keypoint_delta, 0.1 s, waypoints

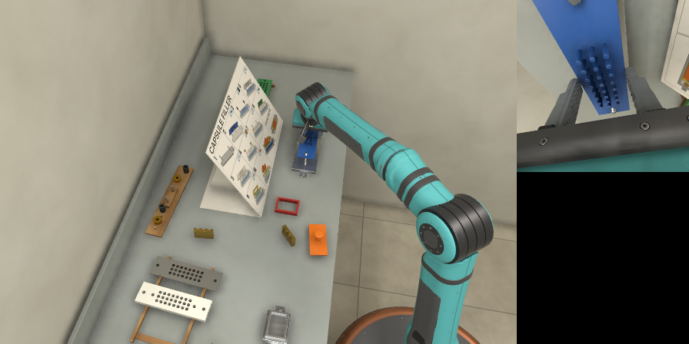R 176 1113 1085, 6 94 33, -98 0 19, 55. Base. Camera 1185, 0 77 64, 100 -1 0

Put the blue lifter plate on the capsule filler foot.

R500502500491500502509500498 B500501500
